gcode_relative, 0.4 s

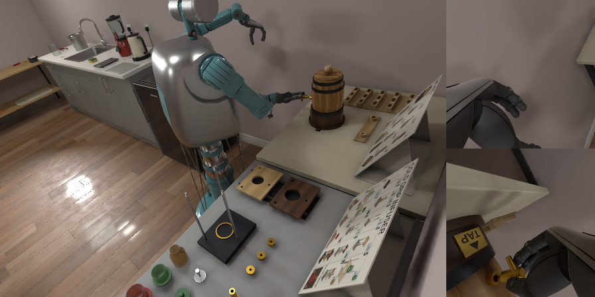R 533 -62 880, 50 -83 23, 86 45 -23, 11, tips 15 34 124, 24 60 126, 6 60 125. L 559 403 1080, 0 1 -100, -100 -3 0, 56, tips 15 -11 125, 24 -82 126, 6 -82 126. Base. Camera -216 -1110 1575, 20 78 -60, 90 -39 -21

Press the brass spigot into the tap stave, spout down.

T1 G91 G1 X4.8 Y-7.8 Z0.1 A0.9 B-1.9 C2.0 S0.0
T1 M100 (thumb) -0.8 -1.0 0.7
T1 M100 (index) -0.8 -1.1 -1.2
T2 G91 G1 X0.0 Y0.0 Z0.0 A0.0 B0.0 C0.0 S56.7
